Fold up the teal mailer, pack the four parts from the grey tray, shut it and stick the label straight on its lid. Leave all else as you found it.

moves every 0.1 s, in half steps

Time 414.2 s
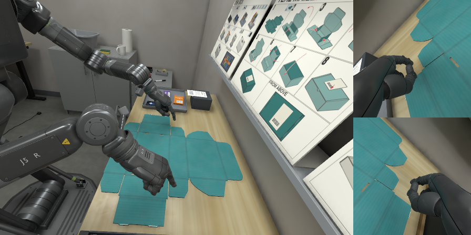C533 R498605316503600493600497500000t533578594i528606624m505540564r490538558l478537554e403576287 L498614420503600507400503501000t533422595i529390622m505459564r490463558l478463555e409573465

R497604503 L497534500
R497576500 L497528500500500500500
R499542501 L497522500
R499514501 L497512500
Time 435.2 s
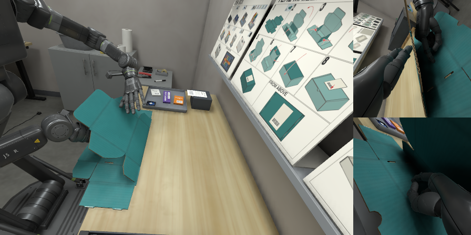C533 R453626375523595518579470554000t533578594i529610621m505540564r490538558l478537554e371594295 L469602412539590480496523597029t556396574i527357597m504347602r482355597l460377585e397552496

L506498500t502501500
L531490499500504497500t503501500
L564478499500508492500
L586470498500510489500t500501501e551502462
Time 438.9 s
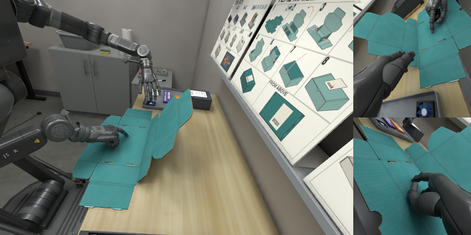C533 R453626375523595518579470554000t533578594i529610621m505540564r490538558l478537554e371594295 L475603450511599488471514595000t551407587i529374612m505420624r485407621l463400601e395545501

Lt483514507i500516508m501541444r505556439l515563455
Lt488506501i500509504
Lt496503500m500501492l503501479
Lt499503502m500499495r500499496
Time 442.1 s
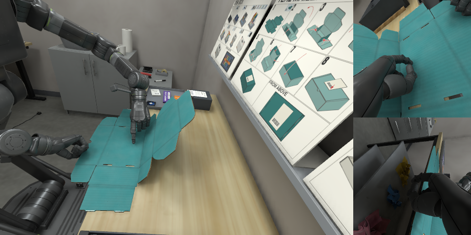C533 R434629356564577497503502600000t533578594i529610621m505540564r490538558l478537554e372575265 L473621394501600496476504597000t533422595i529389621m506460564r490462559l478463555e416557474

R507500498 Li500501501
Li500502501
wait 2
L497512500
L497516500i500503501
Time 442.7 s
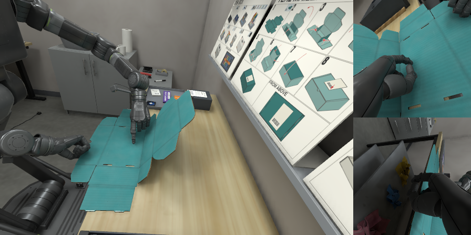C533 R435629356564577497503501600000t533578594i529610621m505540564r490538558l478537554e373575265 L473621394501600495476505597000t533422595i529389621m506460564r490462559l478463555e416557474

L497518500
L497518500i500503502
hold
hold
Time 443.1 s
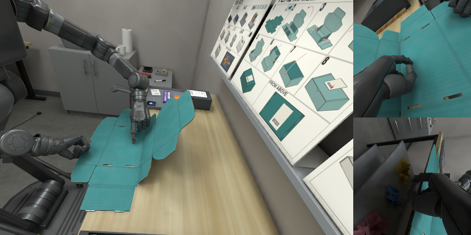C533 R435629356564577497503502600000t533578594i529610621m505540564r490538558l478537554e373575265 L473622394502600494476506597000t533422595i529389621m506460564r490462559l478463555e416558474

R509458502502494507500 L497518500
R517420505504490517500 Li499504501
R533404506502490524500 L497520500
R544418502501496528500 L497520500
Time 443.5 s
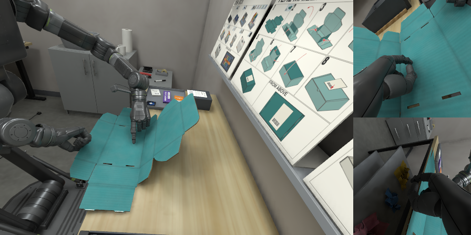C533 R437618356557582500498501600000t533578594i531609622m505540564r490538558l478537554e382567262 L473621394502600493476507597000t533422595i529388620m506460564r490462559l478463555e416558474

R561432502501500531500
R574448500501502531500i497502499 Li500507503
R582466502502500524500
R581482501502500515500t499501501i496502499 Li500508503
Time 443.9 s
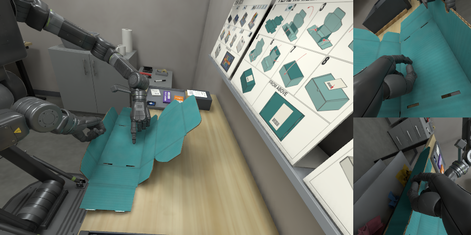C533 R448609356540591500497501600000t533578594i532609621m505540564r490538558l478537554e397559264 L473622394502600493476508597000t533422595i528386620m506460564r490462559l478463555e415558474

R568496500502502507500t499500500 Li500509504
R554504501i495502499 Li500510504
R541510500i494500500
R537510498i494500500 Li501511503
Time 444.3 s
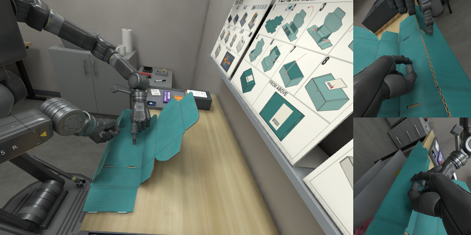C533 R458609356537593501497500600000t532578594i531612620m505540564r490538558l478537554e402558267 L473622394502600493476507597000t533422595i528387621m506460564r490462559l478463555e416558474

R525506499i493500501 L494520503
L494520503
Li501512504
R506500500i497496502 Li501512504
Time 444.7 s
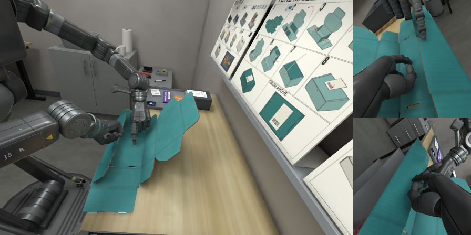C533 R461610356537593501497500600000t532578594i528613620m505540564r490538558l478537554e403558268 L473622394502600493476507597000t533422595i528388620m506460564r490462559l478463555e416558474

hold
R501498499 L493522505i501513504
R477488498i498495502
R449480499 Li501514505
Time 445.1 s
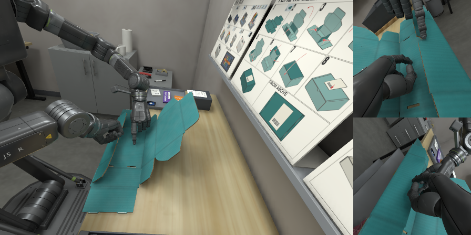C533 R459609357537593502497499600000t532578594i526612621m505540564r490538558l478537554e403558268 L473622394502600493475508597000t533422595i529388620m506460564r490462559l478463555e416558474

R428486499 L492522503
R424496500499500501500i500498500 Li501515505
R431492502499500513500i501499500
R445482501499500521500i502500500 Li501515505
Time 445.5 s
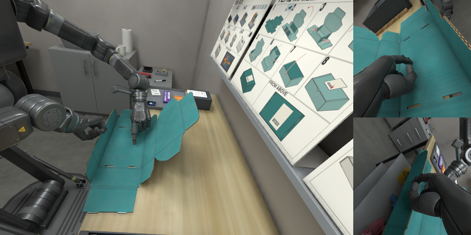C533 R447608357537593501498500600000t532578594i526608622m505540564r490538558l478537554e397558263 L474622394502600492475508597000t533422595i529388621m506460564r490462559l478463555e416559474

R467482500499500518500i502501499 Li501516505
Ri502501499
Li500515504
Ri501501500
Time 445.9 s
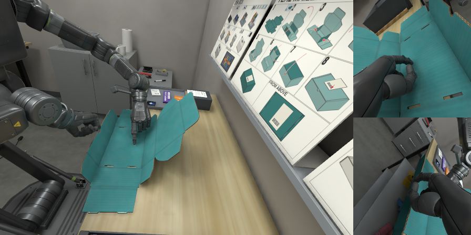C533 R441605356528596501498500600000t532578594i529609621m505540564r490538558l478537554e397557263 L474622393502600492475508597000t533422595i529389621m506460564r490462559l478463555e416559474

hold
Li500515504
Li500516504
R503500503
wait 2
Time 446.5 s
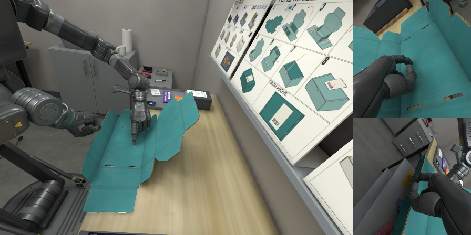C533 R441606357528596501498500600000t532578594i529610621m505540564r490538558l478537554e398557263 L474622393502600492475508597000t533422595i529390621m506460564r490462559l478463555e416559473

hold
R515482478503502506500 L490512507
R529466453506504511500 L490502507
R540454439508504515500 L492492506i500516505
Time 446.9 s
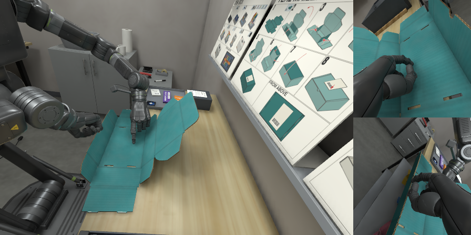C533 R444602351523597503500497600000t532578594i529610621m505540564r490538558l478537554e397554261 L473621393501600494476506597000t533422595i529393622m506460564r490462559l478463555e416558474

R536458438506504517500 L493486505
R529472427505504515500 L485490502507496501500
R526492413504504517500 L472498498504492501500i498507502
R523504404504504517500 L464504494501490501500i499503500
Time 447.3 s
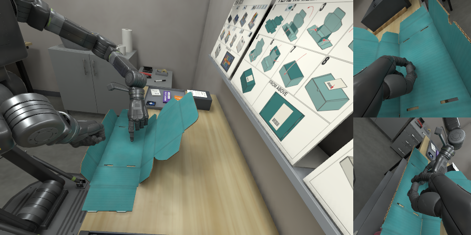C533 R450597338514599506502494600000t532578594i529610621m505540564r490538558l478537554e393548255 L471620394501600496473504596000t533422595i528404626m506460564r490462559l478463555e415556476

R523508404504502517500 L461506492500490500500i499500500
R523508404504502517500 L461510492500488500500i501498499
R524508408504504517500 L463510493500490503500i501497499
R540512436500506511500 L474514495500494503500i502497499
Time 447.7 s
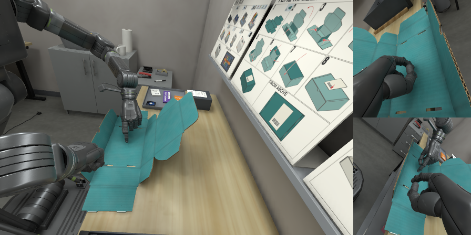C533 R455599317501600509506491599000t532578594i529610621m505540564r490538558l478537554e390545252 L464620392501600495465505593000t533422595i527400624m506460564r490462559l478463555e412558479

R557518468496508504500 L487516499503498503500i502497499
R569520490494510500500e547510529 L493518502i503496499
R570522491493510499500 L494522500i503495499
R572520490493510499500 L494526500i503493498
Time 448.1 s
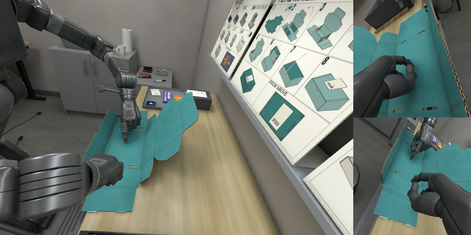C533 R468604314501600506512494599000t532578594i529610621m505540564r490538558l478537554e397547257 L463621392501600493464507593000t533422595i528395623m506460564r490462559l478463555e411558479

R566520490494510500500 L494526497i503495498
R542512493 Li502495498
R517506496
Li501499500
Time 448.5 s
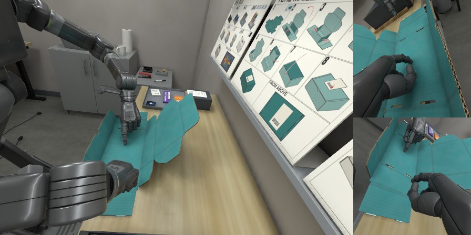C533 R475606312500600504516496599000t532578594i529610621m505540564r490538558l478537554e403549262 L463622392501600493464507593000t533422595i530386619m506460564r490462559l478463555e411559479

L494514500i500501501
hold
Li499503501
Li499504502
Li499505502
L497516500
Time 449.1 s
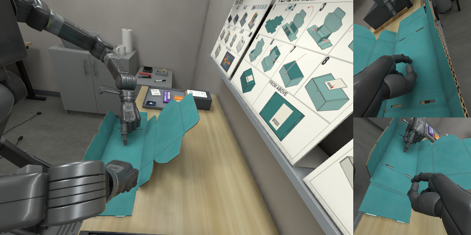C533 R475606312501600504516496599000t532578594i529610621m505540564r490538558l478537554e403549262 L463622392501600493464507593000t533422595i530385619m506460564r490462559l478463555e411559479

L496518502i499506503
L496518502
Li499506503
Li499508504
Li499509504
Li499509504
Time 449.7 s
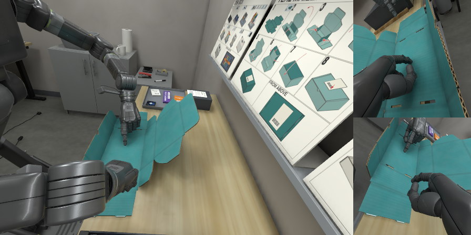C533 R475606312501600504516496599000t532578594i529610621m505540564r490538558l478537554e403549262 L463622391502600492464508593000t533422595i530386620m506460564r490462559l478463555e411559479

hold
hold
R528514496497502500500 Li498509503
R556528492
R576536491496502502500 L497520503i499510503
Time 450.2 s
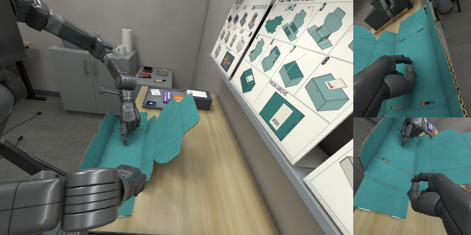C533 R482610311500600503517497599000t532578594i529610621m505540564r490538558l478537554e407550266 L463622391502600492464508593000t533422595i529387620m506460564r490462559l478463555e411559479

R577536490496504502500 Li499512504
R575536490 Li499513504
R569534490496504499500 Li498513504
R547530497 Li498514504
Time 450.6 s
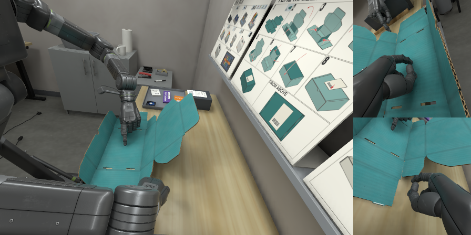C533 R496617309499600501519499598000t532578594i529610621m505540564r490538558l478537554e419551281 L463622391502600492465508593000t533422595i530388620m506460564r490462559l478463555e411559479

R523526502497504497500
R502518521501502499500 Li497514505
R493508540507498498500
R466488540514490497500
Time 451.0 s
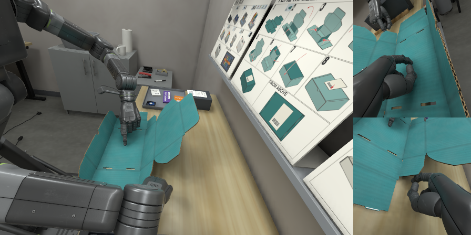C533 R496620315500600503519497598000t532578594i529610621m505540564r490538558l478537554e422553287 L463622391502600491465509593000t533422595i529388621m506460564r490462559l478463555e411559479

R437468524520486496500e443516423 Li497515505
R422464523521496495500e422514404
R422472540518512498500 L495522506511500502500
R437482548511526500500
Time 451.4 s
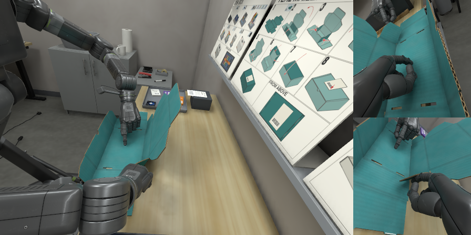C533 R482614321503599515520485597000t532578594i528609622m505540564r490538558l478537554e409556272 L463622390502600491465509593000t533422595i529390621m506460564r490462559l478463555e411559479

R455488546501534501500 L495522509
R468492544497538500500i501502499
R474492544496538502500
R479496543494534503500 Li498515504
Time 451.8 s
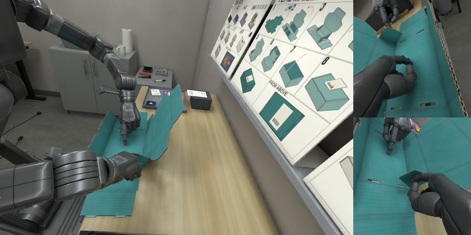C533 R476613329506599511544487589000t532578594i528609622m505540564r490538558l478537554e400555263 L463622391502600491465509593000t533422595i528389621m506460564r490462559l478463555e411559479

R486496544492532506500i501503499
R492498544490530507500
R495498541492530509500 Li499515504
R489496506503526511500e497492492 Li499516504
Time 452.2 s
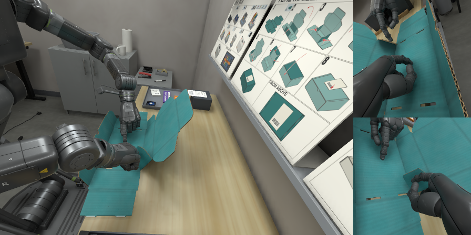C533 R474613337503600505561494579000t532578594i529610621m505540564r490538558l478537554e402554264 L463622391502600491465509593000t533422595i529389621m506460564r490462559l478463555e411559479

R484496467516520515500
R488500442521516516500
R495504449521514516500
R504506455518514516500i500499500 Li498517504
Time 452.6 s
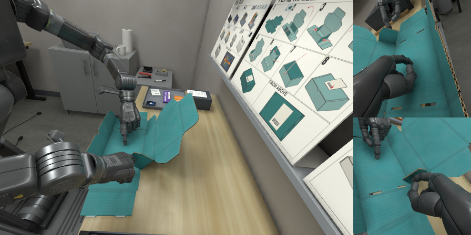C533 R471613329495598517570491571000t532578594i529611621m505540564r490538558l478537554e397552259 L463622390502600491464509593000t533422595i529390621m506460564r490462559l478463555e411560479

R507508460516514518500
R509508470515520514500
R511506483515528511500 Li498517505
R512504490514532508500 Li498518505
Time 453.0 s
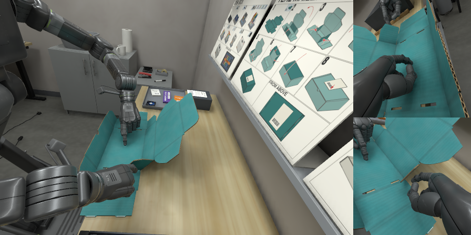C533 R473614323489595530581491558000t532578594i529610621m505540564r490538558l478537554e394553258 L463622390502600491464509593000t533422595i529390621m506460564r490462559l478463555e411560479

R515504492514534508500
R515504492514534508500
R515502495514532508500
R510500498510522504500
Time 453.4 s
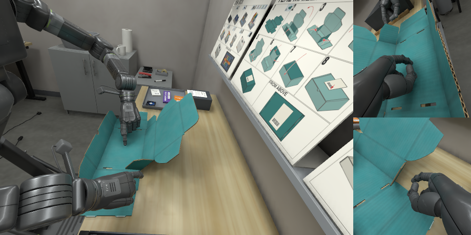C533 R476615322492591542592491537000t532578594i529610621m505540564r490538558l478537554e392554257 L463622390502600491464509593000t533422595i529390621m506460564r490462559l478463555e411559479

R506498500504510501500 Li498518505
R501498501
hold
Li498518505
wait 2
Rt500495507i499499501m500499503r500500501
